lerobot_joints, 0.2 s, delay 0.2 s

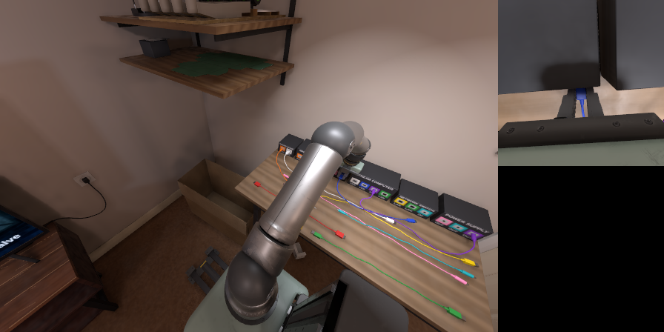R joints 91 50 -11 74 13 46 -15, -40 -669 45, 0 -18 -98, -100 2 0, 15. Torso joints 529. Base. Camera -17 85 684, 44 -56 -70, -79 -61 0
{"j1.pos": 90.8, "j2.pos": 50.3, "j3.pos": -10.9, "j4.pos": 74.4, "j5.pos": 13.4, "j6.pos": 46.2, "j7.pos": -14.5, "grip.pos": 14, "t1.pos": 529.4, "forward.pos": 0.0, "left.pos": 0.0, "turn_left.pos": 0.0}

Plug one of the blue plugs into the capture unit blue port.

{"j1.pos": 90.8, "j2.pos": 50.3, "j3.pos": -10.9, "j4.pos": 74.4, "j5.pos": 13.4, "j6.pos": 46.2, "j7.pos": -14.6, "grip.pos": 23, "t1.pos": 529.5, "forward.pos": -0.1, "left.pos": 0.0, "turn_left.pos": 0.0}
